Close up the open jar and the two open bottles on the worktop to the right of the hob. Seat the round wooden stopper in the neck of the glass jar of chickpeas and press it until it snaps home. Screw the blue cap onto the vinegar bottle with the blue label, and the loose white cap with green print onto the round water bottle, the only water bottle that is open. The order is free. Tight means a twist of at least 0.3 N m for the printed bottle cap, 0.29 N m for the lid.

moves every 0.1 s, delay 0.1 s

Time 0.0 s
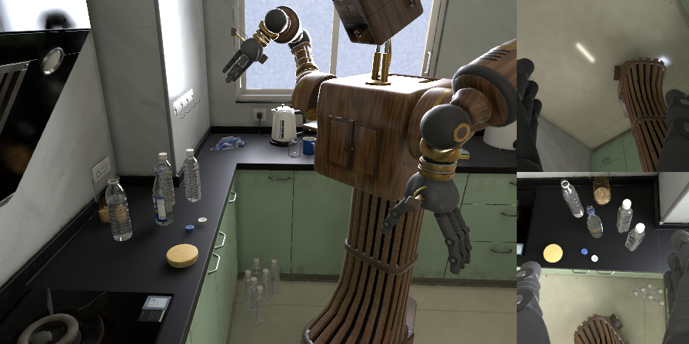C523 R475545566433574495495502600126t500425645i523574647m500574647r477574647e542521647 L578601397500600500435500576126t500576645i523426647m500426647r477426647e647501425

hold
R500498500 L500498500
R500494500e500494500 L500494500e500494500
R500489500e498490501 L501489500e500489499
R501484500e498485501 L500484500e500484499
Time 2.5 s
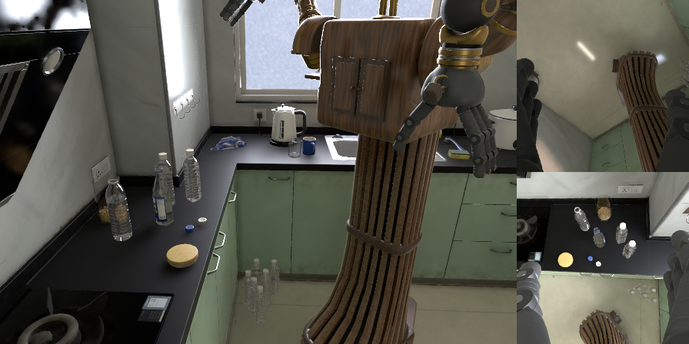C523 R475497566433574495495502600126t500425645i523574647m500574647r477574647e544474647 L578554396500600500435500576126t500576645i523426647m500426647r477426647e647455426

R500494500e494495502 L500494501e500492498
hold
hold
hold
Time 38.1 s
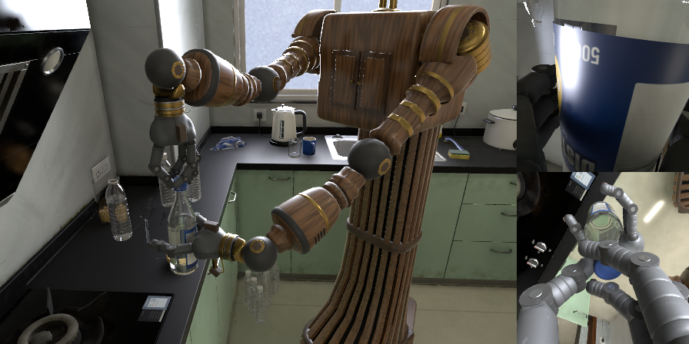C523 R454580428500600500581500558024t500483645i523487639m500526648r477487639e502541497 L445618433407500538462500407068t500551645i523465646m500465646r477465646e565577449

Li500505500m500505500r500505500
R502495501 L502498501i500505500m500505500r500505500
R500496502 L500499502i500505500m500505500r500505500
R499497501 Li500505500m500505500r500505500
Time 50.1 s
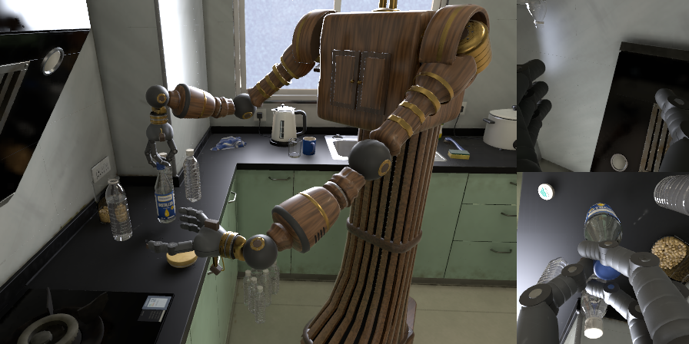C523 R412617549496600498408495461024t500483645i523487639m500525648r477487639e485578596 L445618435407500538462499407111t500565645i523436646m500436647r477437647e566578451

hold
R501497500
hold
hold
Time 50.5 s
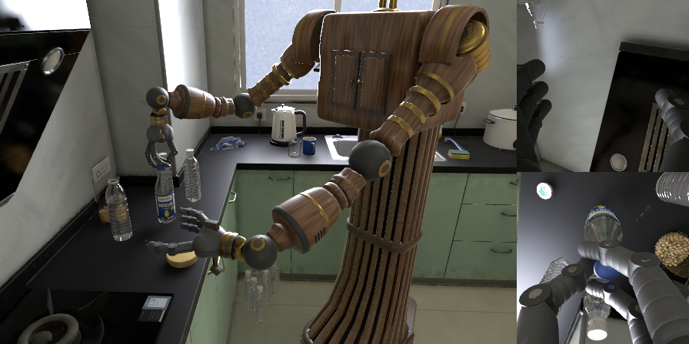C523 R411619551496600498407495463024t500483645i523487639m500525648r477487639e485577597 L445618435407500538462499407111t500565645i523436646m500436647r477437647e566579451

hold
R501498501
R502499501
R501500500 L501499500
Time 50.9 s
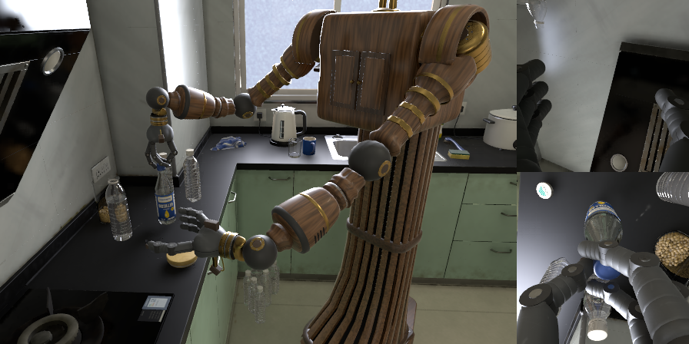C523 R411619551496600498407495463024t500483645i523487639m500525648r477487639e486578597 L445618435407500538462499407111t500565645i523436646m500436647r477437647e566579451

R501500498
R501500498 L501499499
R501497500 L501499500
hold
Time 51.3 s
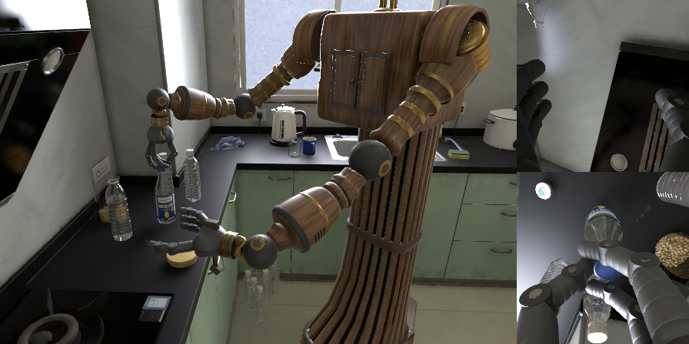C523 R411620551495600498407495463024t500484645i523487639m500525648r477487639e486578596 L445618435407500538462499407111t500565645i523436646m500436647r477437647e566579451

hold
hold
L500499501
hold
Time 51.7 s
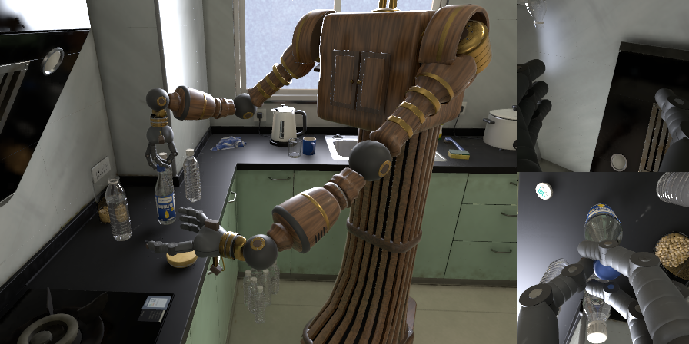C523 R411620551496600498407495463024t500483645i523487639m500525648r477487639e486578596 L445618435407500538462499407111t500565645i523436646m500436647r477437647e566579451

R501499500t500521491i500499500m500472489r500499500 L501499500
Rt500510497m500483495
Rt500499500i500501500m500500501r500501500
Rt500498500i500502500m500501500r500502500
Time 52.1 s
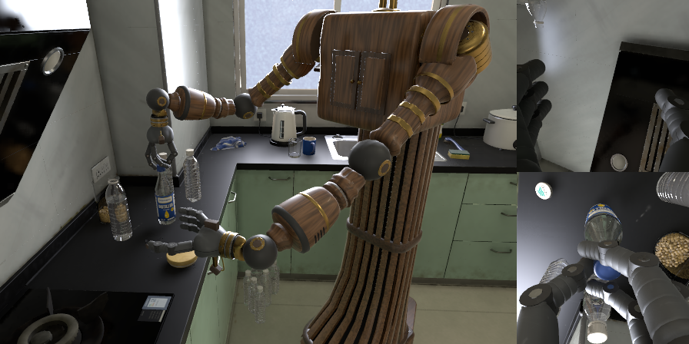C523 R411620551496600498407495463025t500484645i523487639m500526648r477487639e486578597 L445618435407500538462499407111t500565645i523436646m500436647r477437647e566579451

Rt500497499i500504500m500502499r500504500
Rt500496500i500505501m500503499r500505501
Rt500491499i500520504m500507498r500520504
Rt500484500i500535507m500515498r500535507
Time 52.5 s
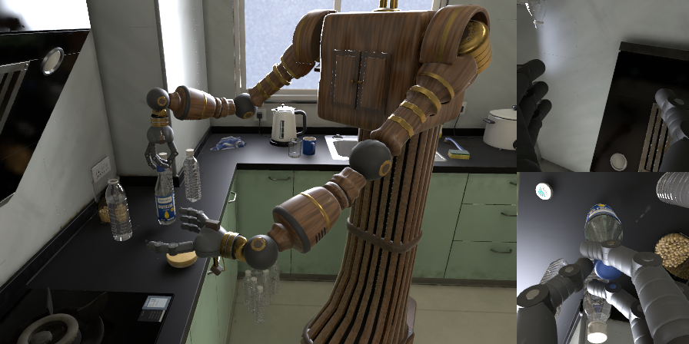C523 R412620550495600498407495463031t500480645i523490639m500529648r477490639e486578597 L446618435407500538462499407111t500565645i523436646m500436647r477437647e566579451

Rt500478499i500540506m500520498r500540506
Rt500478500i500537504m500519499r500543503
Rt500487500i500529501m500509500r500531501
Ri500515500m500501500r500515500
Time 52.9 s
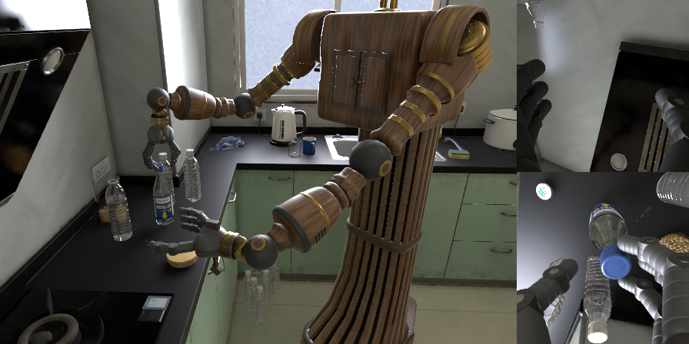C523 R412620550496600498407495463068t500462645i523528646m500548646r477529646e486578597 L446618435407500538462499407111t500565645i523436646m500436647r477437647e566579451

Rm500495500r500503500
Ri500501500m500493500
Rm500494500
hold
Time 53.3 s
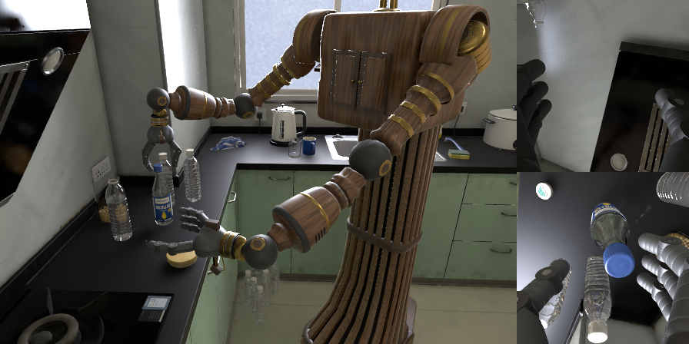C523 R412620551495600498407495463073t500456645i523543646m500547646r477544646e486578597 L445618435407500538462499407111t500565645i523436646m500436647r477437647e566579451

hold
R501499501 L501499501
R501499501
R500499499
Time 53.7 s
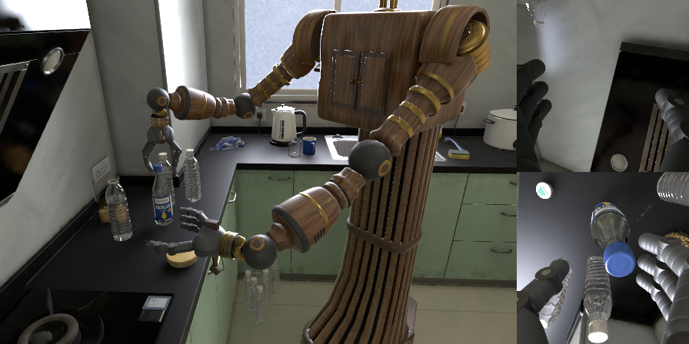C523 R412620551496600498407495463070t500456645i523543646m500543646r477543646e486578597 L445618435407500538462499407111t500565645i523436646m500436647r477437647e566579451

R499500497 L500500499
hold
hold
hold
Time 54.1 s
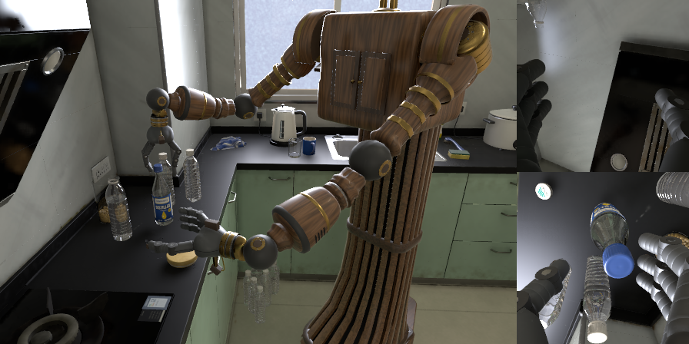C523 R411620550496600498407495463070t500456645i523543646m500543646r477543646e486578596 L445618435407500538462499407111t500565645i523436646m500436647r477437647e566579451

hold
R500491501t500494500i500506500m500506500r500506500
R500482499500501500500t500485500i500514500m500514500r500514500
R500482487496504502500t500480500i500519500m500519500r500519500
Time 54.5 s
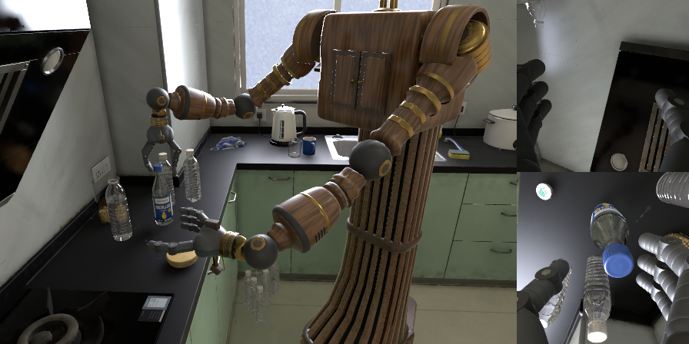C523 R411618550496600498407495463072t500455645i523544647m500544647r477544646e485577596 L445618435407500538462499407111t500565645i523436646m500436647r477437647e566579451

R501487472492508504500t500476500i500524500m500521500r500521500
R505500461489513505500r500514500
R509513455487516505500m500510500r500510500
R514521457485518504500t500493499i500503500m500506500r500506500 L501499500
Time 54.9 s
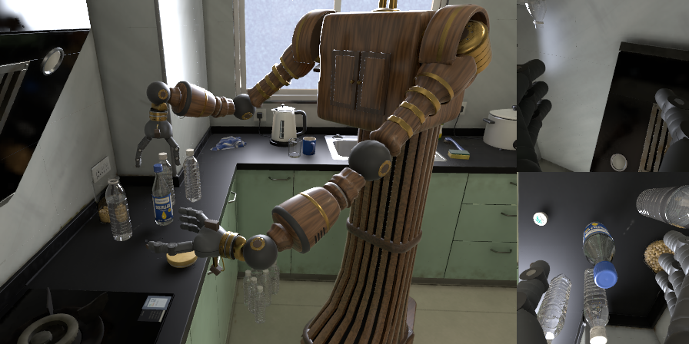C523 R412614539490599488404487476118t500431646i523570647m500567647r477567647e486579594 L445618435407500537463499407111t500565645i523436646m500436647r477437647e566579451

R517524462485519504500t500497499m500503500 L499499501
R520528466485519503500r500501500
R523532468485519502500t500499500
R526534471485519502500
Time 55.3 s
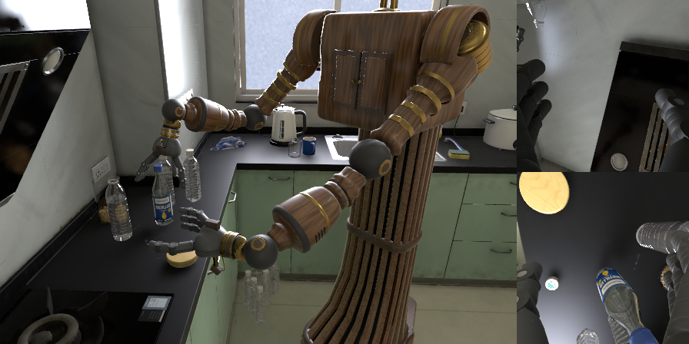C523 R419625520478593471402480508126t500426645i523573647m500573647r477573647e496589591 L445618435407500538462499407111t500565645i523436646m500436647r477437647e566578451

R527534474485519503500
R526532476485519503500
R524532477484518502500 L501499499
R522531478484518502500
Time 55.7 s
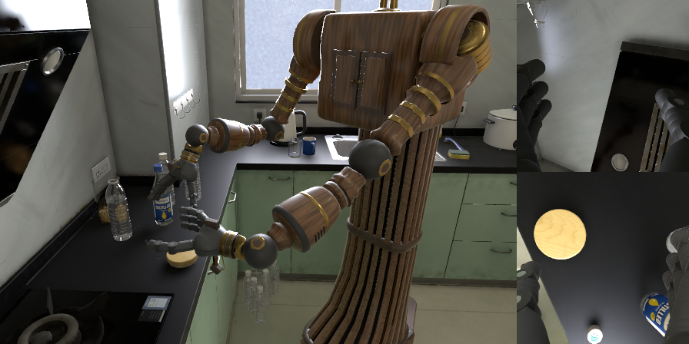C523 R430640509465584459411482541126t500425645i523573647m500573647r477573647e515600589 L446617435407500538462499407111t500565645i523436646m500436647r477437647e566579451

R521530479485518502500 L499501499
R519529481486518501500
R517528484487516500500 L501499501
R511524488491510500500
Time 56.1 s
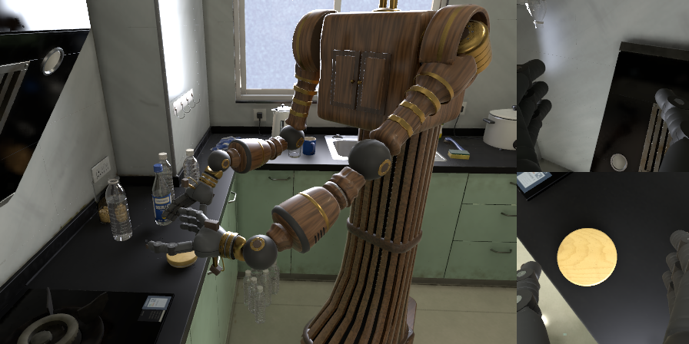C523 R439653499450573453426493567126t500425645i523573647m500573647r477573647e533606582 L445618435407500538462499407111t500565645i523436646m500436647r477437647e565578451

R504519492495505501500
R500511496
hold
L500499500
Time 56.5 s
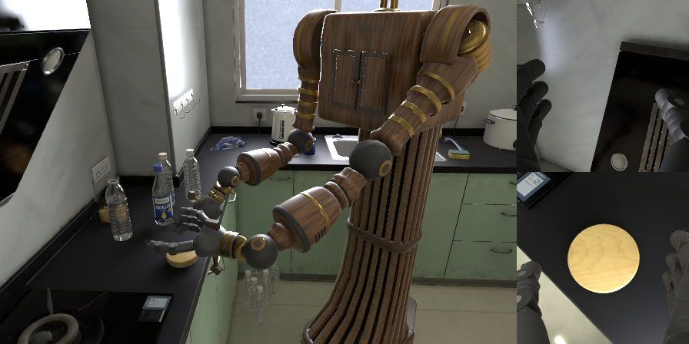C523 R442662495445568451434500575126t500425645i523573647m500573647r477573647e539608577 L445618435407500538462499407111t500565645i523436646m500436647r477437647e566579451

hold
hold
hold
R500500501
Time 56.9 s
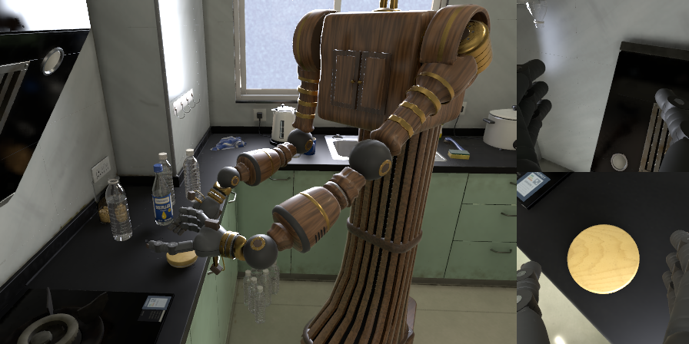C523 R442661495445568451433500575126t500425645i523573647m500573647r477573647e538608577 L445618435407500538462499407111t500565645i523436646m500436647r477437647e566579451

R499500501
hold
hold
hold
Ri500502499r500502499
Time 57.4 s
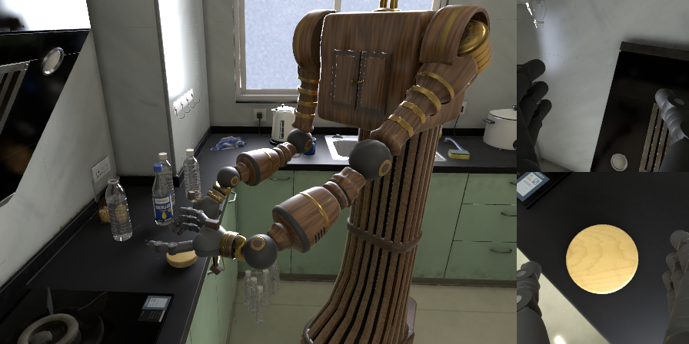C523 R441662495445568452433499575126t500425645i523573647m500573647r477573647e538608577 L445618435407500538462499407111t500565645i523436646m500436647r477437647e566579451

Ri500510496r500510496
Ri500517492m500501500r500514493
Rt500499500i500524486r500520489
Rr500519489
Ri500513491r500516489
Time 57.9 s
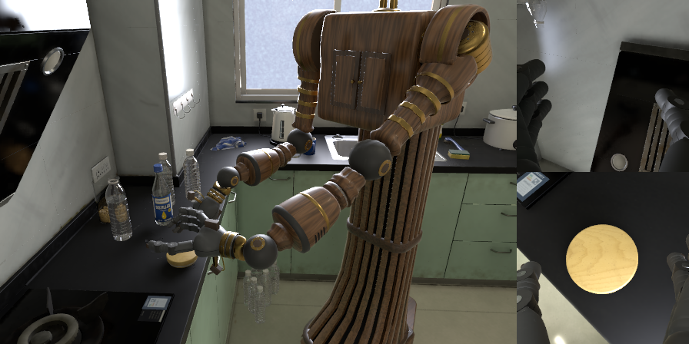C523 R441662495445568452433500575126t500425645i523589640m500574647r477586641e538608577 L445618435407500538462499407111t500565645i523436646m500436647r477437647e566579451

Ri500507494
Rr500505496
Ri500502498
R499502499t500505500m500495500r500501499
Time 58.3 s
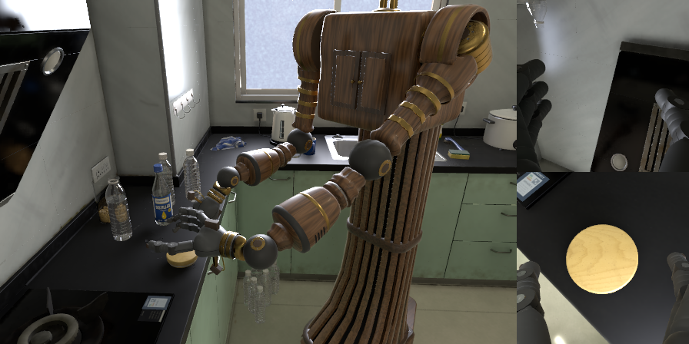C523 R441662495445568452433500575126t500424645i523600631m500574647r477602630e538608577 L445618435407500538462499407111t500565645i523436646m500436647r477437647e566579451

R496506496
R493511493m500496500
R491516491t500504500m500496500
R493518492t500502500m500499500
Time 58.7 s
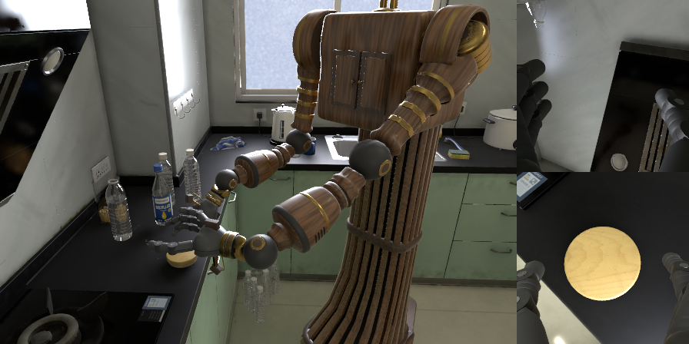C523 R439664493445568451433500575122t500429645i523600631m500569647r477601631e536607575 L445618435407500538462499407111t500565645i523436646m500436647r477437647e566579451

R496517495t500508502i500501499m500486503r500501499
R499514499t500501500i500502498m500499500r500503498
R500510501t500506502i500501499m500489502r500502498 L501499500
R500506500t500515502i500499501m500477501r500499501
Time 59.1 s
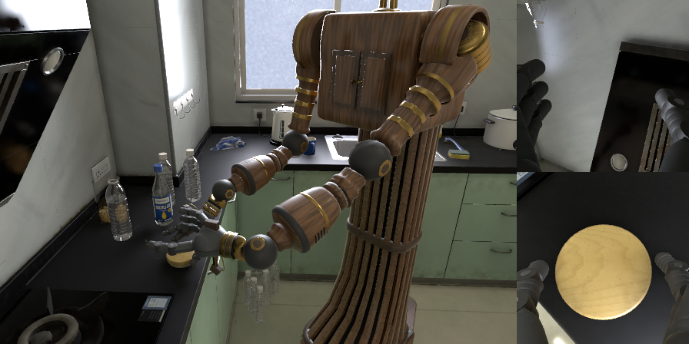C523 R437672491445568451433500575110t500434646i523600632m500561649r477600632e533607570 L445618435407500538462499407111t500565645i523436646m500436647r477437647e566579451

Rt500501500i500503497m500499500r500501499
Rt500496498m500512497r500501499 L500500500
Rt500493497m500517496
Ri500503498m500510497r500503497
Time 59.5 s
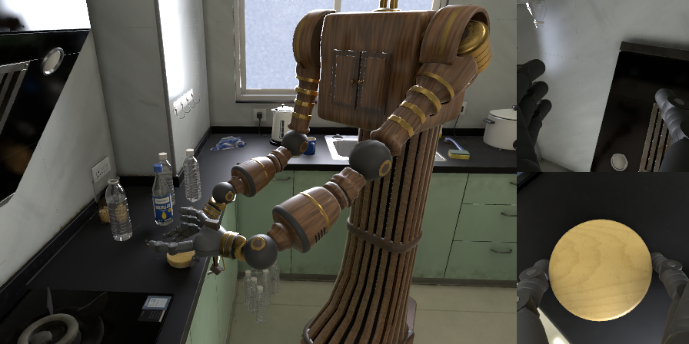C523 R437674491445568451433500575103t500437647i523599632m500557649r477600631e533607570 L445618435407500538462499407111t500565645i523436646m500436647r477437647e566579451

Rt500507499i500504497m500497499r500503497
Rt500509500
Rm500494500
Rt500503500m500494500
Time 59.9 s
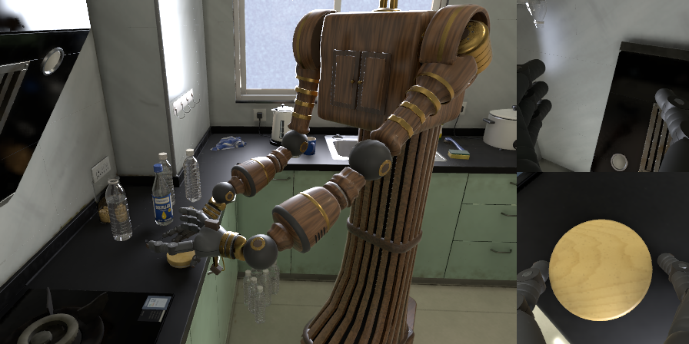C523 R437674491445568451433500575106t500438645i523602630m500562646r477600632e533607570 L445618435407500538462499407111t500565645i523436646m500436647r477437647e566579451

Rt500501500m500494500r500503497
Rm500494501
Rt500501500m500494501
Rt500503500m500499501
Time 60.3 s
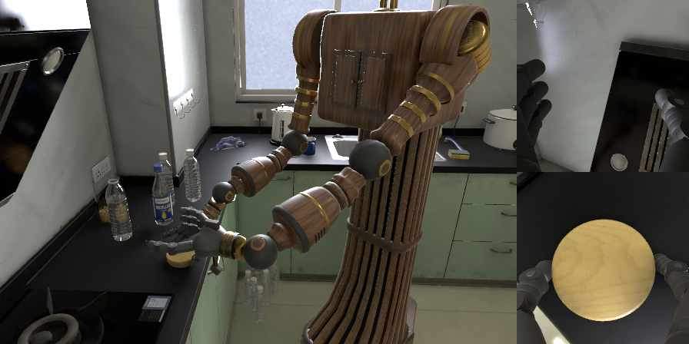C523 R437674491445568451433500575097t500441645i523601631m500556646r477599632e533607570 L445618435407500538462499407111t500565645i523436646m500436647r477437647e566579451

Rt500504501i500501499m500492501r500503497
Rt500513501i500499501m500479500r500500499
Rt500521501i500496504m500465497r500497502
Rt500524500i500493506m500464496r500495504
Rt500526499i500492506m500464495r500495504
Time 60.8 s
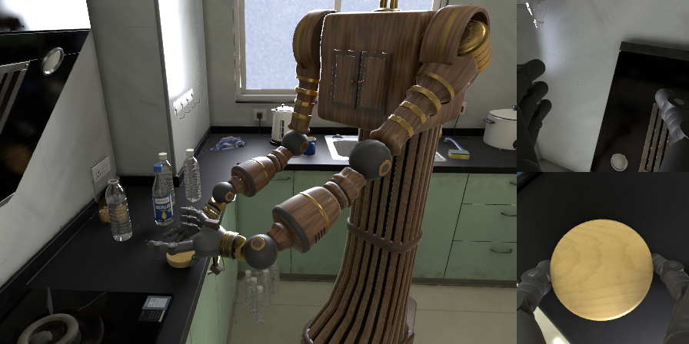C523 R437674491445568452433499575093t500442645i523598633m500552647r477596635e533607570 L445618435407500538462499407111t500565645i523436646m500436647r477437647e566579451

R501500500i500494505r500495504
Ri500494504m500464495r500495504
R500500500499501499500
hold
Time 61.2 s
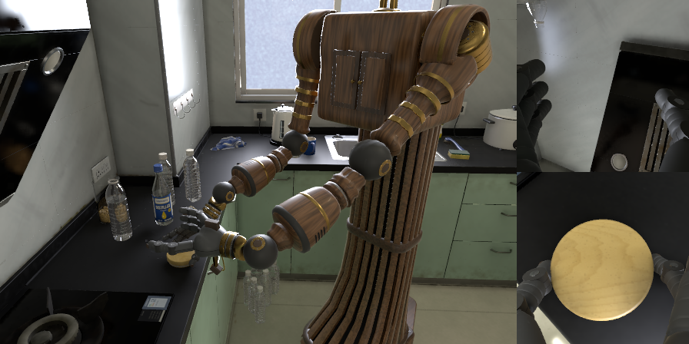C523 R437674491445568452434499575092t500443645i523589640m500553647r477594636e533607570 L445618435407500538462499407111t500565645i523436646m500436647r477437647e566579451

hold
R499492501t500535497m500449489
R496481503t500538497m500446487r500495504
R489469507500501500500t500538496m500446486
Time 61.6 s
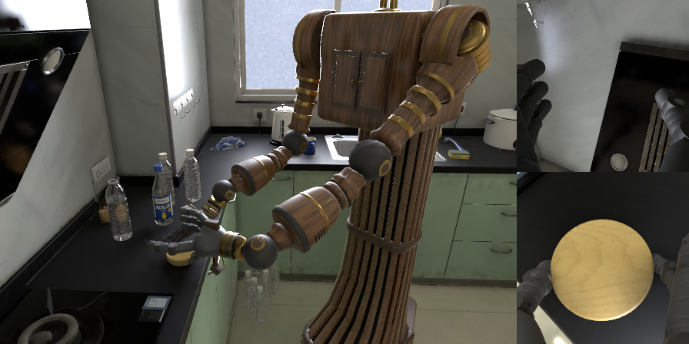C523 R437671491445568452434500575092t500443645i523584643m500552647r477591639e533607570 L445618435407500538462499407111t500565645i523436646m500436647r477437647e566579451

R482460512501501501500
R478455513502501501500
R476453513502501502500
R476452513502501502500
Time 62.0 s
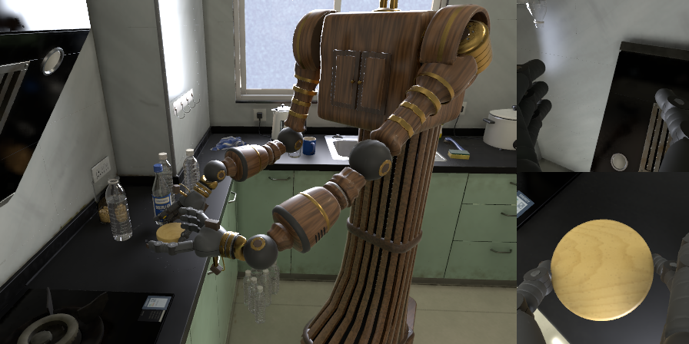C523 R428653496443569454435497576092t500443645i523584643m500552647r477587641e529606576 L445618435407500538462499407111t500565645i523436646m500436647r477437647e566579451

R476452513502501502500
R476453515501501503500
R477454518501501503500
R478455522501502502500
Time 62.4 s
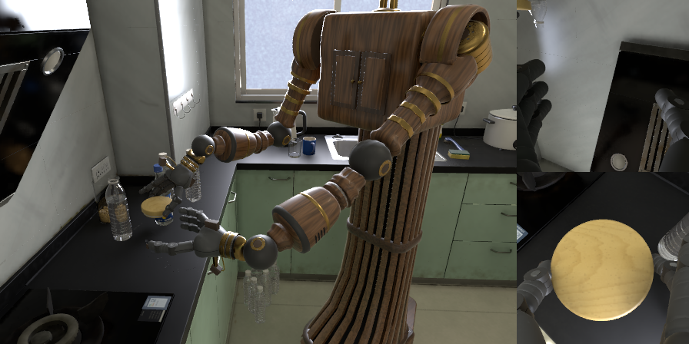C523 R418632503440568457437493577092t500443645i523584643m500552647r477587641e518602583 L445618435407500538462499407111t500565645i523436646m500436647r477437647e566579451

R478457525501504501500
R478461529501506501500
R477464533501507500500
R476468537500508499500
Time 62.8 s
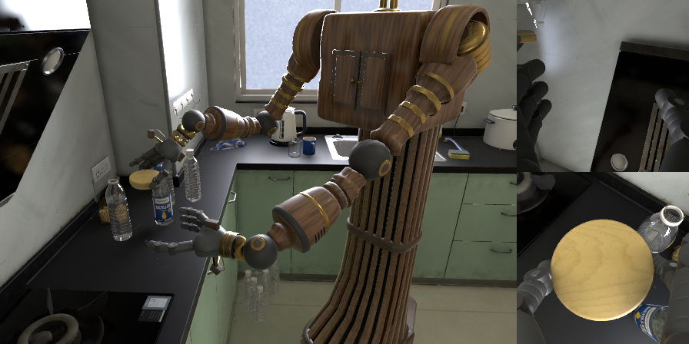C523 R408614515436567462442491581092t500443645i523584643m500552647r477587641e506595594 L445618435407500538462499407111t500565645i523436646m500436647r477437647e566579451

R476474541500509499500
R475482543501510498500
R473491544502510496500
R471502543502510496500
